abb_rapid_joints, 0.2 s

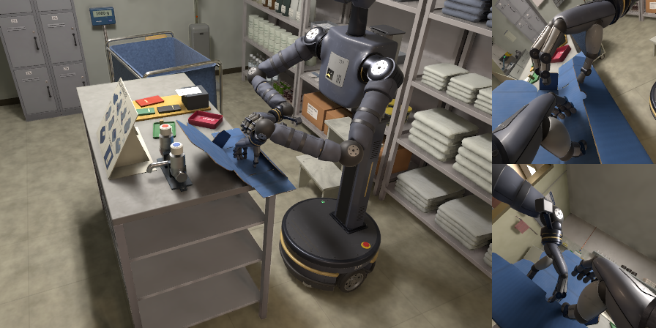R joints 50 32 -96 118 -43 -71 96, 502 12 937, 74 27 -62, 58 20 79, 55, tips 15 15 124, 21 86 125, 4 85 125, -13 86 121, -28 88 109. L joints 44 26 -44 86 71 -76 -43, 543 75 867, 1 -1 -100, -17 99 -1, 56, tips 15 -13 124, 20 -84 125, 4 -85 125, -13 -86 122, -28 -88 109. Torso joints 707. Base. Camera 1153 1306 1748, -36 -75 -55, -91 42 2
T_ROB_R: MoveAbsJ [50.2,31.8,-95.6,118.4,-43.5,-71.1,96.1], vmax, fine, tool0;
T_ROB_R: g_MoveTo 55.4;
T_ROB_R: Set_thumb [15.1,15.2,124.3];
T_ROB_R: Set_index [21.4,85.8,125.5];
T_ROB_R: Set_middle [3.9,85.5,125.0];
T_ROB_R: Set_ring [-12.5,85.9,121.3];
T_ROB_R: Set_little [-27.8,88.3,109.3];
T_ROB_L: MoveAbsJ [43.7,25.8,-43.5,86.4,71.4,-75.9,-42.6], vmax, fine, tool0;
T_ROB_L: g_MoveTo 56.1;
T_ROB_L: Set_thumb [15.2,-13.0,123.8];
T_ROB_L: Set_index [20.4,-83.5,125.5];
T_ROB_L: Set_middle [3.9,-84.7,125.1];
T_ROB_L: Set_ring [-12.5,-85.6,121.9];
T_ROB_L: Set_little [-27.6,-87.8,109.1];
Set_torso [707.1];
Set_base [0.0,0.0,0.0];

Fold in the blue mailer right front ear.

T_ROB_R: MoveAbsJ [48.2,32.3,-96.0,122.7,-44.9,-74.2,93.4], vmax, fine, tool0;
T_ROB_R: g_MoveTo 52.8;
T_ROB_R: Set_thumb [14.1,17.2,124.3];
T_ROB_R: Set_index [21.2,86.0,124.7];
T_ROB_R: Set_middle [3.8,85.7,124.9];
T_ROB_R: Set_ring [-12.5,85.8,121.2];
T_ROB_R: Set_little [-27.8,88.4,109.3];
T_ROB_L: MoveAbsJ [43.1,25.8,-43.8,85.5,71.3,-75.4,-43.5], vmax, fine, tool0;
T_ROB_L: g_MoveTo 60.2;
T_ROB_L: Set_thumb [15.2,-9.2,124.2];
T_ROB_L: Set_index [20.8,-84.5,125.6];
T_ROB_L: Set_middle [3.9,-85.1,125.3];
T_ROB_L: Set_ring [-12.5,-85.8,121.9];
T_ROB_L: Set_little [-27.5,-87.7,108.7];
